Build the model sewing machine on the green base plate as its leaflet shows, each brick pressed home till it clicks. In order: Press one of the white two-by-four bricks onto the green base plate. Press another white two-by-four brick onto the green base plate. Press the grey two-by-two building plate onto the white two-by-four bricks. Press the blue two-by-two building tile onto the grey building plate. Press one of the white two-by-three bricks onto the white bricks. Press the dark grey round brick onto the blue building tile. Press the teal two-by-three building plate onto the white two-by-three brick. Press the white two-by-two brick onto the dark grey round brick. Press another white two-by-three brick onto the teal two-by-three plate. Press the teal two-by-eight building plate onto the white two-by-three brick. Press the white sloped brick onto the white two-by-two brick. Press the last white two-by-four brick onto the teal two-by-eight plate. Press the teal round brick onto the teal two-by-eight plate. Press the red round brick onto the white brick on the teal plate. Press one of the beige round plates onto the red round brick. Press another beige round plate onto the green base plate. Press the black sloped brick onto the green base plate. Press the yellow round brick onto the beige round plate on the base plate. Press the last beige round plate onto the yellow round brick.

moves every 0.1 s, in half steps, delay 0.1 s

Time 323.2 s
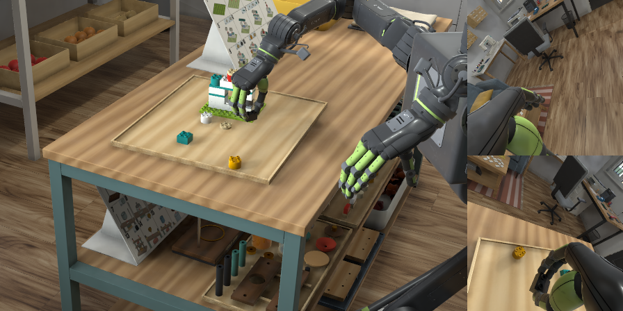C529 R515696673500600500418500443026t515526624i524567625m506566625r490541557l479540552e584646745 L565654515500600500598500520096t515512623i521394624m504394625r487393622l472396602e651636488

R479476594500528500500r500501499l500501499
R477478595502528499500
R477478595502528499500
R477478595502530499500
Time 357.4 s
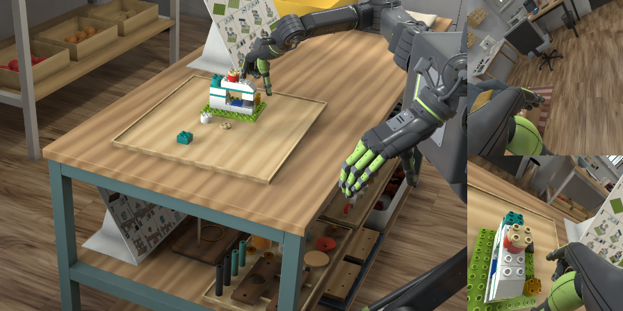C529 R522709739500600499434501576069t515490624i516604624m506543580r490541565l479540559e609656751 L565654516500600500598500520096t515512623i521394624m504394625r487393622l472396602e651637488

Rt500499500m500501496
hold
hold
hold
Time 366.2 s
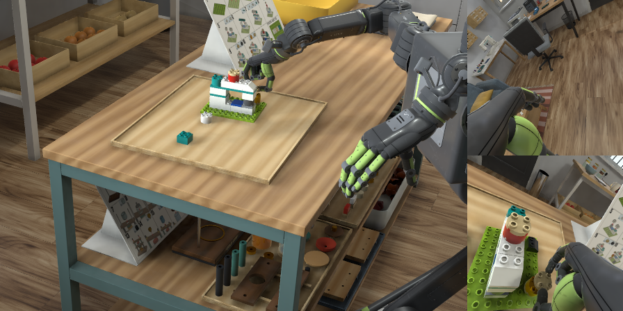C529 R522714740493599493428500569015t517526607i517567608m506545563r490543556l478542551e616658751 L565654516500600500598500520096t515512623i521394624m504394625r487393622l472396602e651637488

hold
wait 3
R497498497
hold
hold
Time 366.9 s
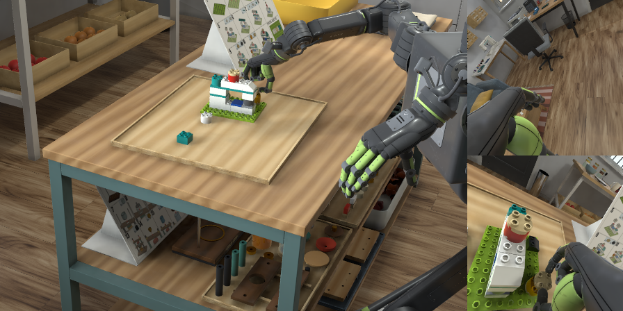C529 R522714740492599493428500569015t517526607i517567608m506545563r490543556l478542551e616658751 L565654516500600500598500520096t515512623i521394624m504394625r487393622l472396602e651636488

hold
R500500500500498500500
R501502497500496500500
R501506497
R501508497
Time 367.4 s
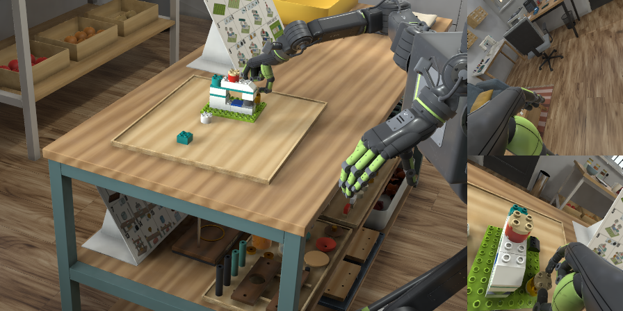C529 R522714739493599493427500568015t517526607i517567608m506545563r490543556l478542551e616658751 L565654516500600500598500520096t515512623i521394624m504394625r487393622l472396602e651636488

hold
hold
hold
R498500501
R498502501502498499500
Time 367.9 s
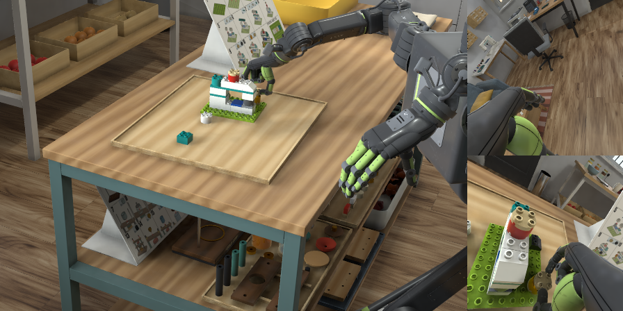C529 R523715739493599493427500568015t517526607i517567608m506545563r490543556l478542551e616658751 L565654516500600500598500520096t515512623i521394624m504394625r487393622l472396602e651636488

R498504501
R499504498
R499506498
R499506498
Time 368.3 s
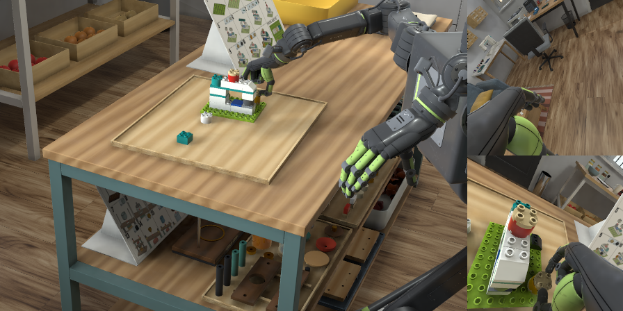C529 R522716739493600493426499567015t517526607i517567608m506545563r490543556l478542551e616658751 L565654516500600500598500520096t515512623i521394624m504394625r487393622l472396602e651636488

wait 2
Rt501502499i501496499
Rt500501500i500499500
Rt500499500i500501500
Rt499496500i499503500
Rt499494501i499505500
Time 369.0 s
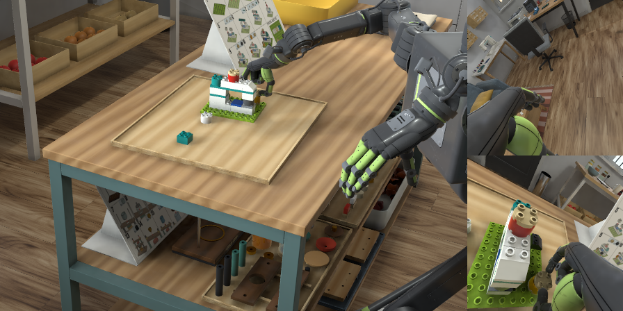C529 R522716739493600493426499567016t517526606i517568607m506545563r490543556l478542551e616658751 L565654516500600500598500520096t515512623i521394624m504394625r487393622l472396602e651637488

Rt499493500i499508500m500499505r500499502l500498503
R500500500t500496500i499506500m500498507r500498506l500499503
Ri500503500m500499509r500499505l501498505
R500496500m500500506l500500503e502506499
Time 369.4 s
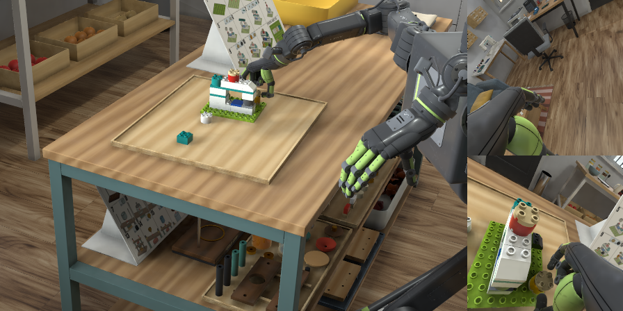C529 R522717739493600493426499567026t516518607i516576608m506543568r490541560l478540554e616658751 L565654516500600500598500520096t515512623i521394624m504394625r487393622l472396602e651637488

R500480500i500499500m500501504r500500502l500500503e504510499
R494468502r500500502l500500502
R476478516m500500502r500500502
R464496529m500500501r500500502l501500501
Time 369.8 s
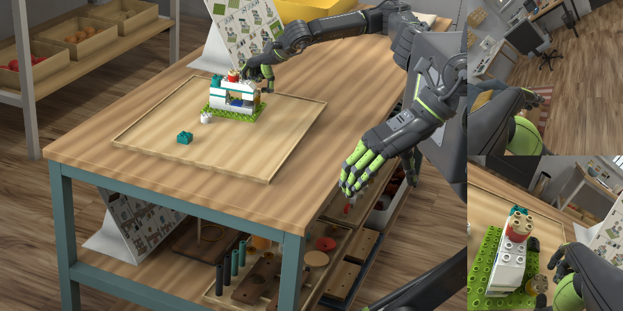C529 R520713741493600493426499567026t516518607i516575608m506544574r490541563l478540558e615658751 L565654516500600500598500520096t515512623i521394624m504394625r487393622l472396602e651636488

R472510522r500500502l501500501
R490518506
R499522498r500499501l500499501
R499524498r500499501
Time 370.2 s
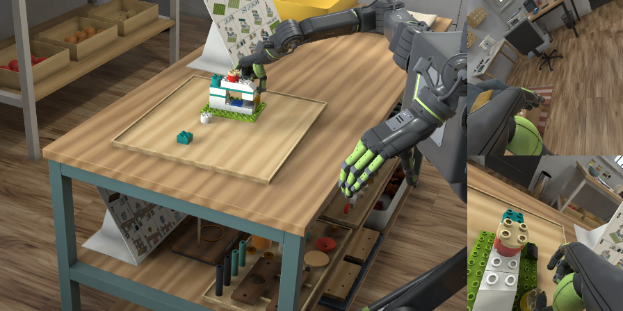C529 R517715744493600493426499567026t516519606i516575608m506543574r490541565l479540559e612657751 L565654516500600500598500520096t515512623i521394624m504394625r487393622l472396602e651637488

R500524500
R501526502502502499500
R501524502509502507500t501499501
R503516501517502515500
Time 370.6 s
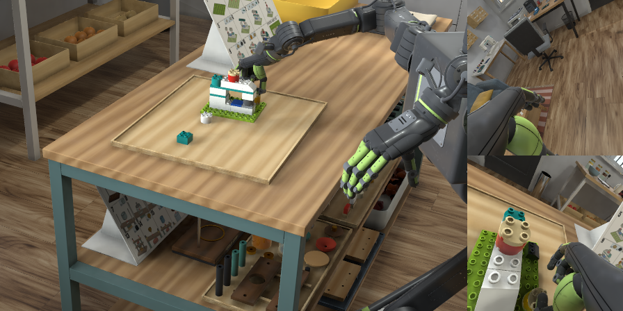C529 R517716744490599495426496567025t515519606i516575608m506543574r490540566l478539560e612657751 L565654515500600500598500520096t515512623i521394624m504394625r487393622l472396602e650636488

R504498500513502512500t502499501
R503478501506502504500
R507460495496500495500t501498501e508508499
R516456487489498487500t500499500
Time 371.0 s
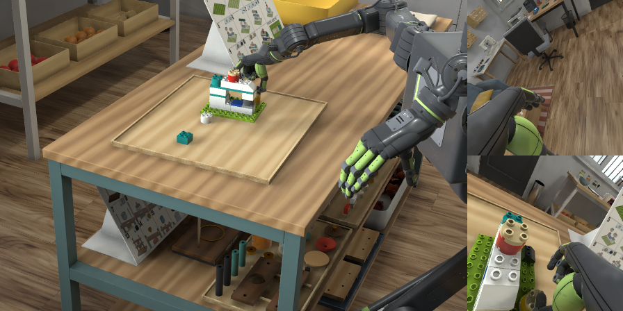C529 R517713744487599499427491568025t517519607i516575608m506543574r490540566l478539560e614657751 L565654516500600500598500520096t515512623i521394624m504394625r487393622l472396602e651636488

R513472489491498488500t499500500
R504488494496500495500
hold
hold
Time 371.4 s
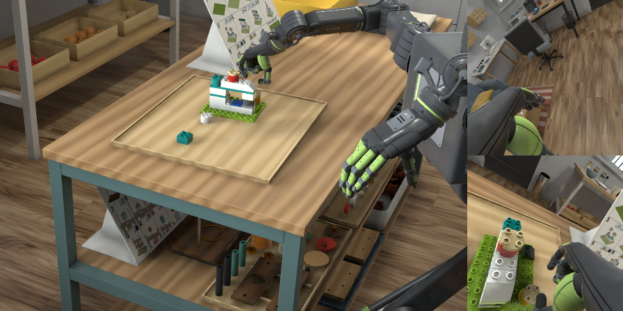C529 R520708742493600493426500567025t516519607i516575608m506543574r490540566l478539560e615658751 L565654516500600500598500520096t515512623i521394624m504394625r487393622l472396602e651636488

R488520509
R479538517
R484536513
R493526503
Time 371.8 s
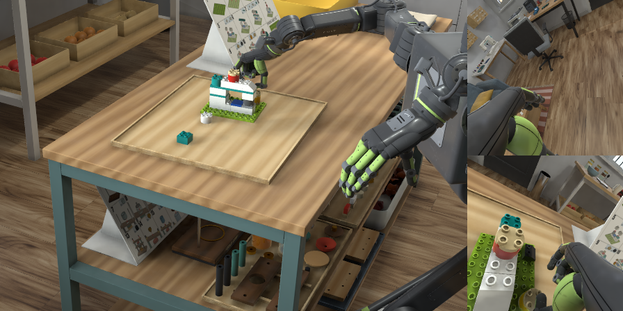C529 R517714744493600493426500568025t516519607i516575608m506543574r490540566l478539560e612657751 L565654516500600500598500520096t515512623i521394624m504394625r487393622l472396602e651636488

R499526498
R501528497
R502530499
R501532502502500499500
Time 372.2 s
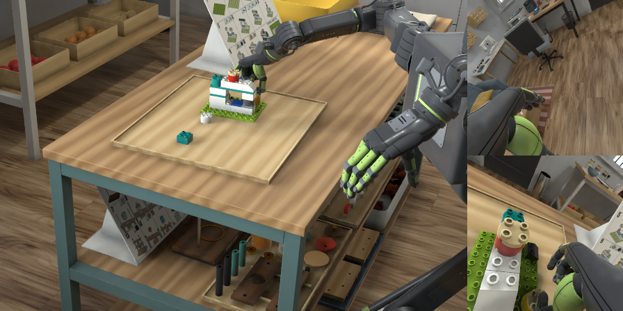C529 R517716744492599493426499567023t515521605i516575608m506543574r490540566l478539560e611657751 L566654515500600500598500520096t515512623i521394624m504394625r487393622l472396602e651636488

R501528502509502507500t502496502
R501522504514502514500
R501502504511502511500t503495503
R501478504503502503500t503494503e514512499
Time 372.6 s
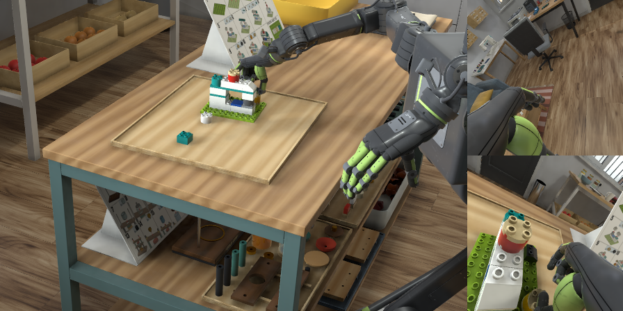C529 R517715744486599500427490568023t516521606i516575608m506543574r490540566l478539560e613657751 L565654515500600500598500520096t515512623i521394624m504394625r487393622l472396602e651636488

R504462499495500493500
R508456493488498485500t500499500
R509470494491498488500t499502499
hold
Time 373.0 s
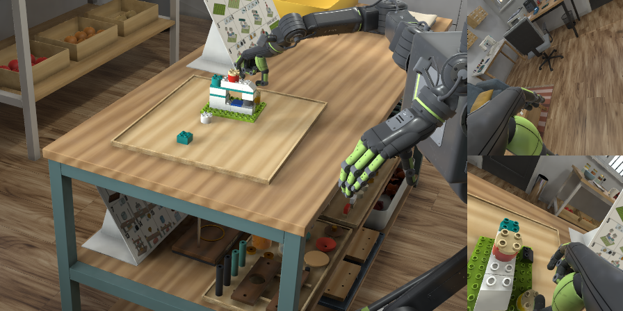C529 R518708743493600494426499567027t517517607i516575608m506543574r490540566l478539560e614658751 L565654516500600500598500520096t515512623i521394624m504394625r487393622l472396602e650637488

hold
hold
R497500499
hold
R504484500
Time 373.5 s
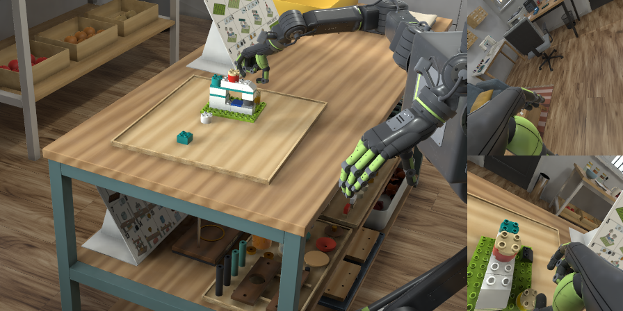C529 R518708743493600494426499567026t516518607i516575608m506543574r490540566l478539560e614658751 L565654516500600500598500520096t515512623i521394624m504394625r487393622l472396602e651637488

R511458502
R518434502
R523416504
R526406505
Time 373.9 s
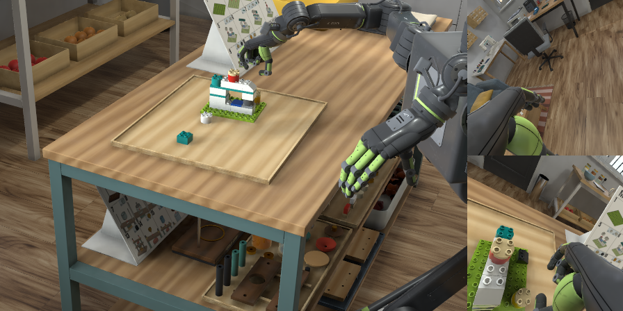C529 R521700743493600494426499567026t516518607i516575608m506543574r490540566l478539560e616658751 L565654516500600500598500520096t515512623i521394624m504394625r487393622l472396602e651636488

R526402505e497508499
R526404505
R524408506499502498500
R521420505
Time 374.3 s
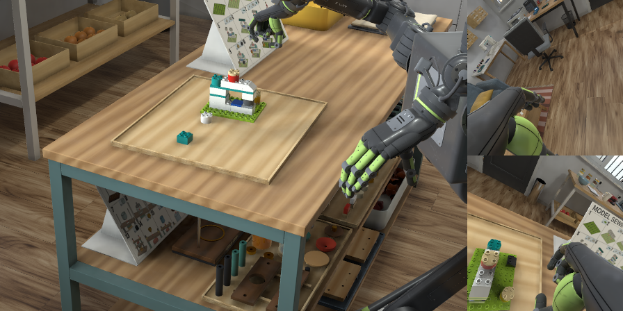C529 R527679745492599493426499567026t516518607i516575608m506543574r490540566l478539560e617660751 L565654516500600500598500520096t515512623i521394624m504394625r487393622l472396602e651637488

R516438502
R509460501
R502482499
hold
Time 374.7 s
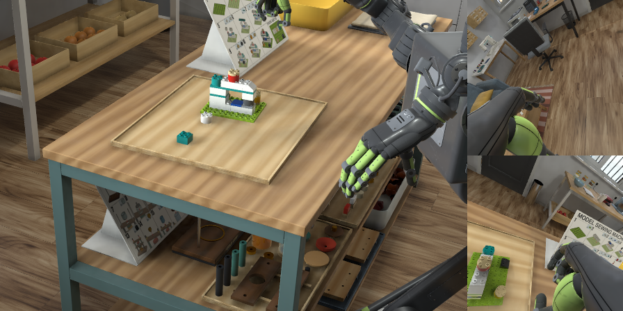C529 R531665745493600493426500568026t516518607i516575608m506543574r490540566l478539560e614658751 L565654516500600500598500520096t515512623i521394624m504394625r487393622l472396602e651636488

hold
hold
hold
hold
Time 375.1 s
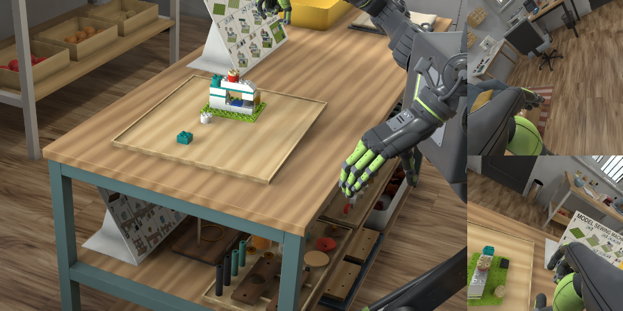C529 R531665745493600493426500568026t516518607i516575608m506543574r490540566l478539560e613658751 L565654516500600500598500520096t515512623i521394624m504394625r487393622l472396602e651636488

hold
hold
hold
hold
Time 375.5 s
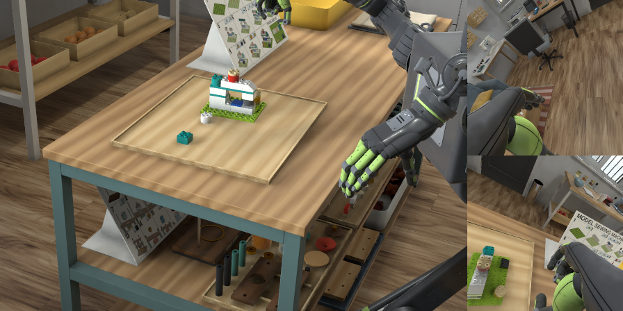C529 R531665745493600493426500568026t516518607i516575608m506543574r490540566l478539560e613658751 L565654516500600500598500520096t515512623i521394624m504394625r487393622l472396602e651637488

done
